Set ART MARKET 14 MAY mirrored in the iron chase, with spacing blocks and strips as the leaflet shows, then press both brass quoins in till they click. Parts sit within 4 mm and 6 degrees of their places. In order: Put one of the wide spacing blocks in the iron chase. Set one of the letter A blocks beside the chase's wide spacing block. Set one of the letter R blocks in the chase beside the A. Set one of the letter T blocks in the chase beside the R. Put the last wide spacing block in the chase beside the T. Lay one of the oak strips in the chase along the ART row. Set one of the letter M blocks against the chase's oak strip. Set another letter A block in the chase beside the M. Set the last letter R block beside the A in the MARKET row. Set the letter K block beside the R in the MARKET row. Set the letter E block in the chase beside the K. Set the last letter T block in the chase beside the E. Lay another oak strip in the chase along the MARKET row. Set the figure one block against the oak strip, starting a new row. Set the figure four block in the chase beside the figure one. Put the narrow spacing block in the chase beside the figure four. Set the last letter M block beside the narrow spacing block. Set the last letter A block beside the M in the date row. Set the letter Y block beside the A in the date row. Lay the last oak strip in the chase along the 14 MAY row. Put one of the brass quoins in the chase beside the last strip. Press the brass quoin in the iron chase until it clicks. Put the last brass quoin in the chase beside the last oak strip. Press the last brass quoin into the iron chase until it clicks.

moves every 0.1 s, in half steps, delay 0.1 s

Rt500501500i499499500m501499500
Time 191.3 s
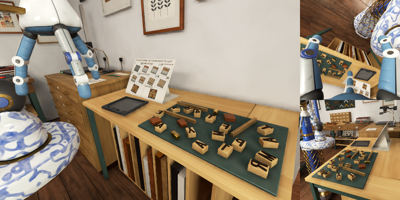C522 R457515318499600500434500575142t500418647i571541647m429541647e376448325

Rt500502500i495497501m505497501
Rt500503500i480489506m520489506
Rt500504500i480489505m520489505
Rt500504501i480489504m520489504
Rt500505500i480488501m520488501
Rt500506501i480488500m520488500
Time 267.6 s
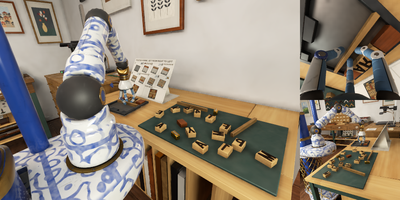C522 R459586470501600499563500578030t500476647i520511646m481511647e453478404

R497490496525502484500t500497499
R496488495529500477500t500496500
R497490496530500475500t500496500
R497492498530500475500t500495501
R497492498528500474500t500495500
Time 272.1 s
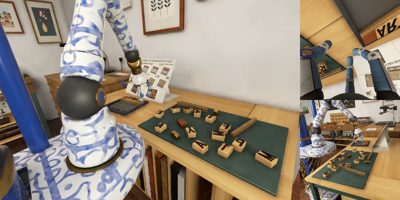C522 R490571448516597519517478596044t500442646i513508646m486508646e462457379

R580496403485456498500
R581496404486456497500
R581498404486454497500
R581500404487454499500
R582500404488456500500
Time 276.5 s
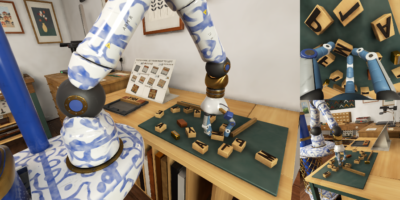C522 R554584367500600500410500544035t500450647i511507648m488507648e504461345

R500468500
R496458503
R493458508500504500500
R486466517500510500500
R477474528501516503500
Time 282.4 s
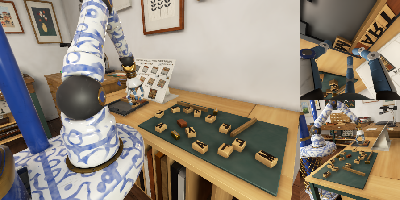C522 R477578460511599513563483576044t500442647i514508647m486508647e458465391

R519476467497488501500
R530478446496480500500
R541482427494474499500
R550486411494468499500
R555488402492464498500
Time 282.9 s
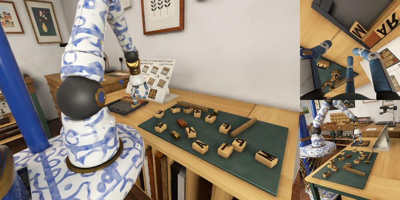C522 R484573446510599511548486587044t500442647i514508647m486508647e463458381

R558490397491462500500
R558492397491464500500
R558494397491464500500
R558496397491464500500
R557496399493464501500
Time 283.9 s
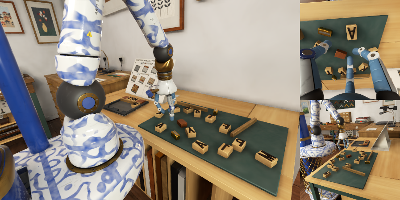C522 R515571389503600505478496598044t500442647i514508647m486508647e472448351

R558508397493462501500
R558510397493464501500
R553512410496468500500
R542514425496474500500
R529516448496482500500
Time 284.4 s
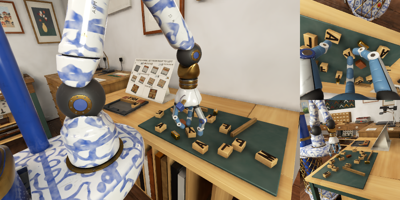C522 R529573362500600502447498585044t500442647i514508647m486508647e478448344

R520516468496488500500
R511510485e512504507
Re502500508
R500500500
hold
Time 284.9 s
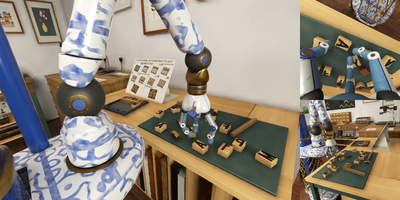C522 R533576356500600500441500581044t500442647i514508647m486508647e483450344

hold
hold
R500514500
R500528500
R500532500
R500530500
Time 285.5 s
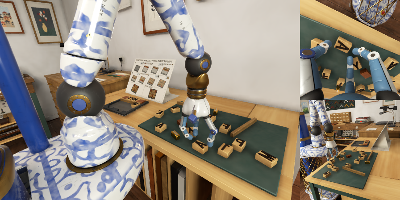C522 R533580356500600500441500581044t500442647i514508647m486508647e486451345

R500522500
R500514500
hold
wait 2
Rt500507500i498499500m502499500
hold
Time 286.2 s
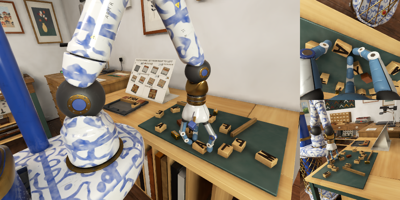C522 R533584356500600500441500581044t500442647i514508647m486508647e490453346

Rt500507500
Rt500506500i498499500m502499500
Rt500507500
Rt500507499i499498500m501498500
Rt500508499m501497500
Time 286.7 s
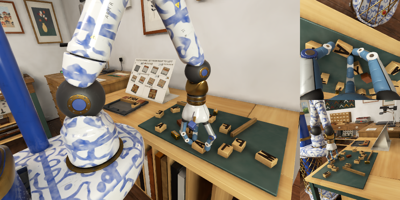C522 R533584356500600500441500581036t500450647i512508647m489508647e490453346

Ri500496500m500496500
hold
Rm501496500
Ri499496499m501495499
hold
R500498500
R500486500
R500470500
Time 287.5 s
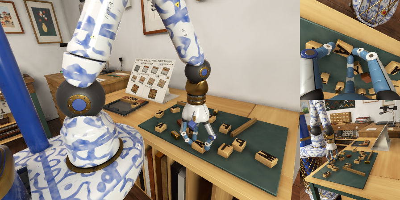C522 R533584356500600500441500581035t500451647i512508648m489508648e490453346

R498460503
R495458509502502501500
R489466519502506501500
R480474535500512500500
R466480557500520500500
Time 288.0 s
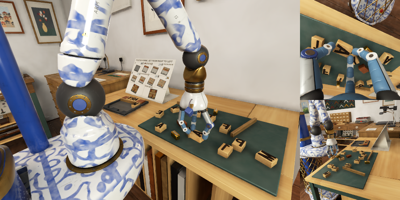C522 R531574359500600500444500583035t500451647i512508648m489508648e482449344

R453484579502526501500
R445488595502532501500
R440492604501536503500
R435494608501536503500
R435494608502536501500
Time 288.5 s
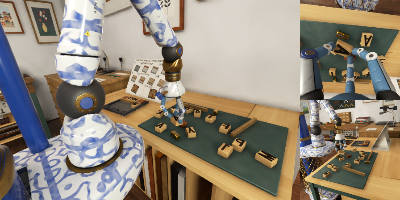C522 R517570384500600500470500596035t500451647i512508648m489508648e474447349

R437496609502538501500
R437500609503538504500
R435502608503536504500
R435502608502538501500
R435502608502538501500
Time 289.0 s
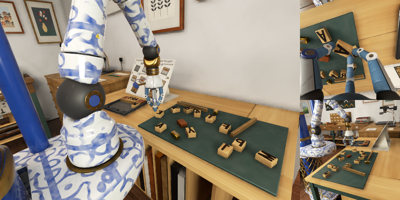C522 R500570413500600499506501600035t500451647i512508648m489508648e472450361

R436504611502536501500
R437506609502536501500
R438508607503538502500
R437510609503538502500
R439512605502536501500
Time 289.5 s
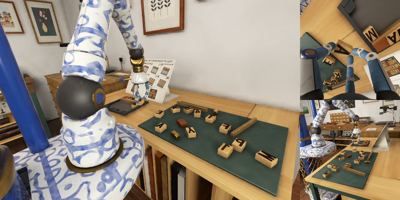C522 R482571443500600499541501591035t500451647i512508648m489508648e468457379

R445516595502532501500
R454518578502526501500
R470518554503518499500
R483518534503512499500
R493510517
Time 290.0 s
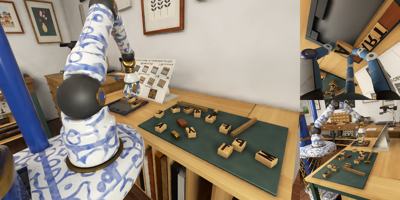C522 R470575465501600499562500578035t500451647i512508648m489508648e461469396

hold
R500500500502500501500
hold
hold
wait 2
R501512498509500491500
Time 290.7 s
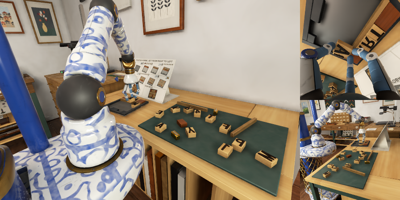C522 R469576466500600500564500577035t500451647i512508648m489508648e461471397

R499522497519502483500
R494522494519500483500
R496518495517500486500
R500516496
R501510498504500497500
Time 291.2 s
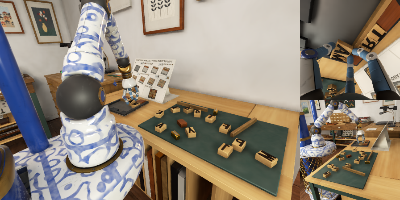C522 R469581466511598513563482576035t500451647i512508648m489508648e455468395

R506506501
R506502501
hold
R502500501
hold
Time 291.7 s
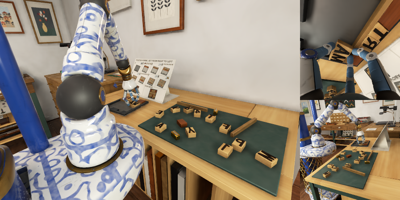C522 R470583466512598515563481575035t500451647i512507648m489507648e455468395

hold
Rt500494500i502500500m498500500
hold
Rt500494500m497500500
Rt500494500i502501500
Rm498501500
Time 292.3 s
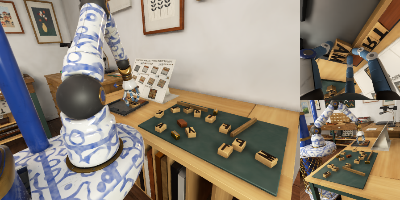C522 R470583466512598515563481575041t500445647i513507648m487507648e455468395

Rt500498500
Ri500500499
Rt500501500m500501499
Ri499500499m501500499
hold
Rm501500499
hold
R501498498
R501490498
R500482500
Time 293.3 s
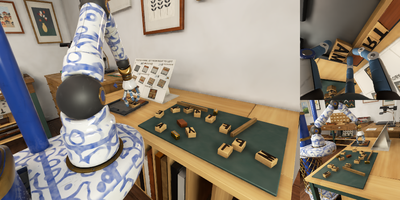C522 R470583466512598515563481575044t500442647i514508647m487508646e455468395

R503476499498496499500
R506472497498492499500
R514474492498486499500
R523476488497478498500
R537478479493464496500
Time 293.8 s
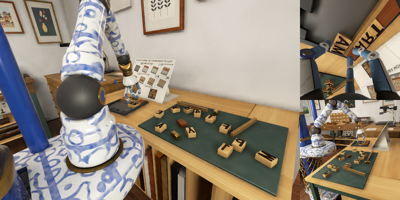C522 R472576464512598515556481581044t500442647i514508647m487508646e456465392

R552482469490448494500
R562486463490436494500
R568488460490430494500
R571490459487426495500
R569492458487426495500
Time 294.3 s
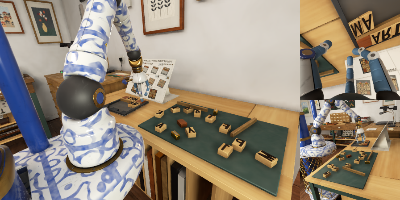C522 R488572455510599512502488599044t500442647i514508647m487508646e468461385

R572494458489426496500
R572496458490426497500
R571498459490426497500e542502473
R569498458490424497500e541504475
R569498458492424498500
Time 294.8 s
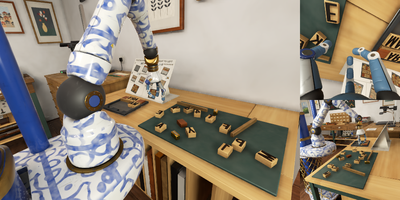C522 R507571443506600507436498577044t500442647i514508647m487508646e482460377

R572500458492426498500
R571504459492426498500
R569506458494426499500
R571506459495426502500
R569510458495426502500
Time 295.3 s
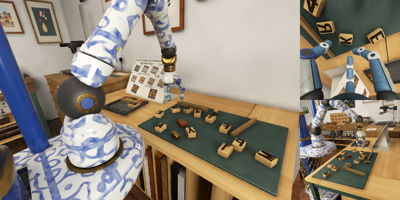C522 R527571431503600503401502515044t500442647i514508647m487508646e495463369

R562512463496434500500
R552514469496446500500
R534516480497462501500
R521516487500476500500
R508510493
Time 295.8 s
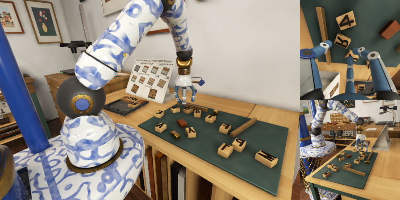C522 R541575423500600500407500464044t500442647i514508647m487508646e507469363

R501502498
R500500500498500499500
hold
R500500500500500500500
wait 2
R503512499
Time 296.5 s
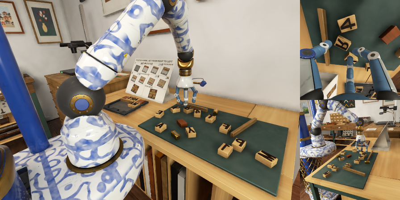C522 R541576422500600500408500462044t500442647i514508647m487508646e508470362

R504526497
R503532499
R501528498
R501522498
R500514500
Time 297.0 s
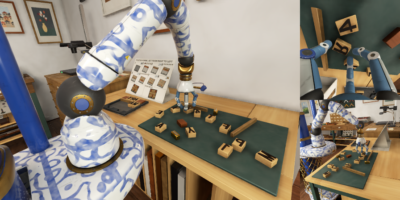C522 R542582422500600500408500462044t500442647i514508647m487508646e510473364

hold
hold
hold
Rt500507500i498499500m502499500
hold
Rt500507500
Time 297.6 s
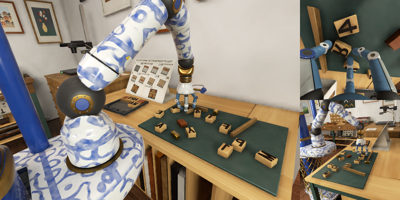C522 R542584422500600500408500462042t500443647i513508647m487508646e511473364

Rt500506500i498499500m502499500
Rt500507500
Rm501498500
Rt500506499i499497500
Rm500496500
Ri500496500
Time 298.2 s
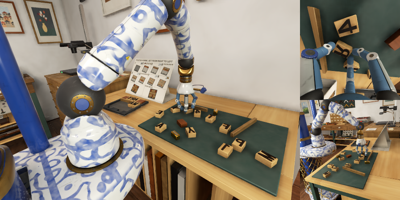C522 R542584422500600500408500462036t500451647i512508648m488508647e511473364

Ri499496500
Ri499495499m500496500
hold
R500498500
R500484500
R500470500
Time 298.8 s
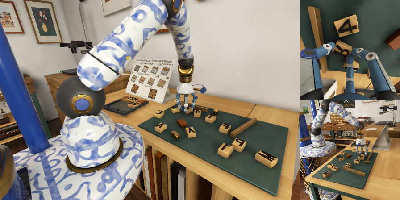C522 R542584422500600500408500462035t500450646i511507648m488507648e511473364

R497460501500502500500
R493458505500506500500
R485464510500514500500
R476474514500522500500
R460482523499538502500
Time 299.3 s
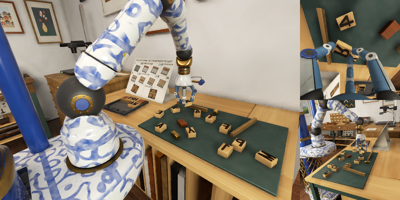C522 R539574424501600500405501469035t500450646i511507648m488507648e507469363

R444486535501554503500
R432486544499566502500
R426490546499572502500
R423492548500574500500
R423494548500574500500
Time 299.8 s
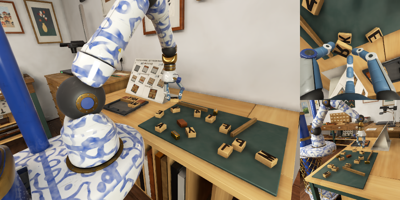C522 R522570435500600500404500527035t500450646i511507648m488507648e496464370

R423496548501574503500
R423498548501574503500
R421500547499576502500
R421502547499576502500
R423502548502574501500
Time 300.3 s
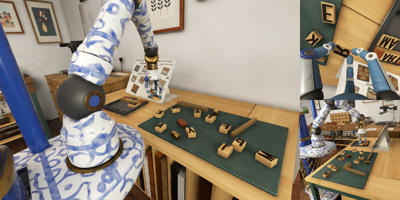C522 R500570448500600500446500584035t500450646i511507648m488507648e484464381

R423504548502574501500
R423506548499574502500
R421508547499576502500
R421508547502576501500
R424512547502574501500
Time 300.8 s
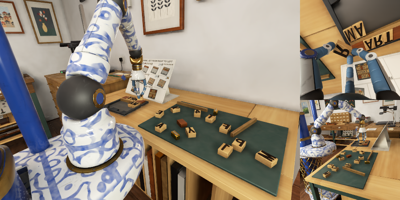C522 R479571462500600500515500599035t500450646i511507648m488507648e471467391

R434514541500564500500
R445516533500554500500
R461516524502538501500
R476516514502522501500
R489510508502510501500
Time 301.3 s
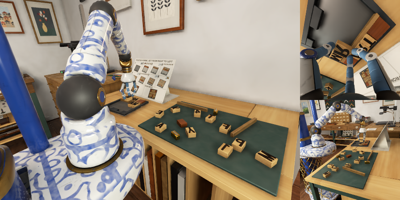C522 R464576471500600500561500579035t500450646i511507648m488507648e459474400

hold
R501500498500500500500
R501498498
hold
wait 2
R499510497506500490500
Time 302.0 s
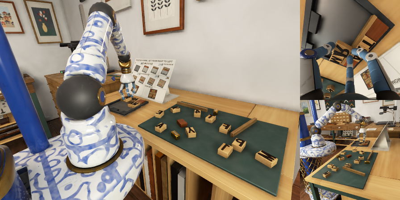C522 R463576472500600500563500577035t500450646i511507648m488507648e458475401

R497520496513500480500
R493522496518498480500
R496520495515498485500
R497514496508500493500
R500510500
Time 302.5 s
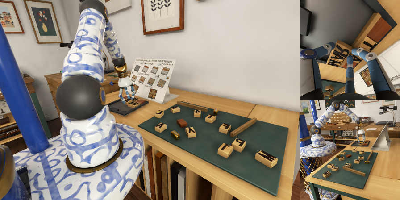C522 R463581471513599511562483577035t500450646i511507648m488507648e451472399

R506506501
R508502502
R504500500
hold
hold
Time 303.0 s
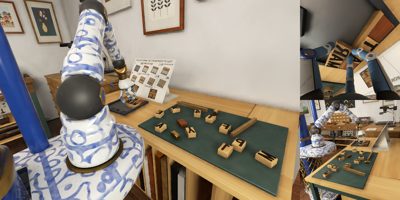C522 R463583471514598512562482577035t500450646i512507648m488506648e451472399

Rt500494500i502501500m499502500
hold
Rt500494500
Rt500495500i502501500m498501500
Rt500497500i502501500
Rt500499500
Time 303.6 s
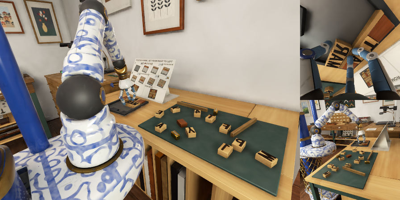C522 R464583471514598512562482577043t500443646i513508648m487508648e451472399

Ri500500499
Rm499500499
Ri499500499
Rm500500499
hold
Rm501500500
R500498500
R500490500
R500480500
R504476497498496499500
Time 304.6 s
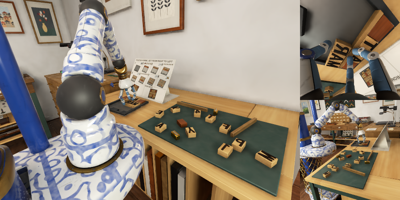C522 R463582471514598512562482577044t500441646i513508647m487508647e451472398

R507474495498492499500
R512474491498486499500
R519474486497478498500
R536476477493460496500
R549482466490444497500
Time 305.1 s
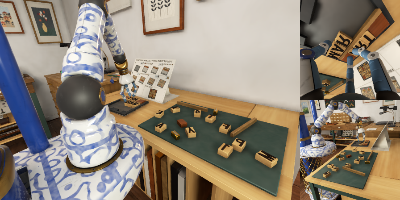C522 R466575469513598512552483583044t500441646i513508647m487508647e454468395

R560486458488434498500
R567488455487426495500
R567490455489424496500
R568492453488422498500
R569494451488420498500
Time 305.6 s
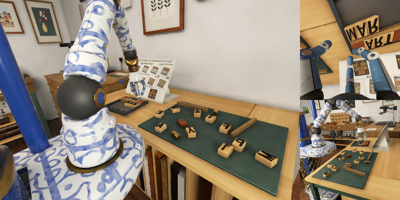C522 R482571458510599509491492599044t500441646i513508647m487508647e468462386

R568498453489422499500
R568500453489422499500
R568500453491422500500
R568502453491422500500
R568504453493422501500
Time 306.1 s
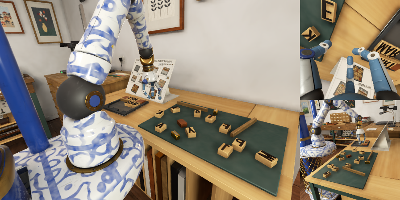C522 R501571444505600505424501566044t500441646i513508647m487508647e482461377

R568506453493420501500
R568508453495422502500
R557512459495432502500
R549516466496444503500
R534518476497460501500
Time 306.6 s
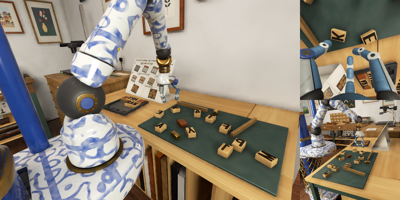C522 R519573431501600501400501498044t500441646i513508647m487508647e496463368

R520516484498474499500
R508510493
R503502499500498500500
hold
hold
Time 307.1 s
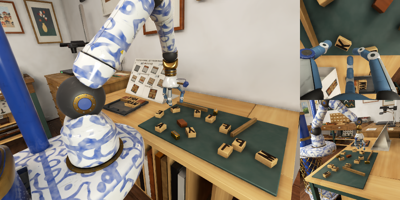C522 R524576428500600500403500476044t500441646i513508647m487508647e501465366

hold
R500514500
R499526502
R499530502500498500500
R500528500
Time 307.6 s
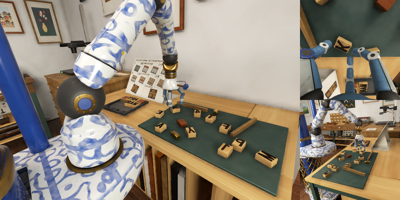C522 R524580428500600500403500477044t500441646i513508647m487508647e502467368

R500522500500500500500
R498514499
R498506499
hold
hold
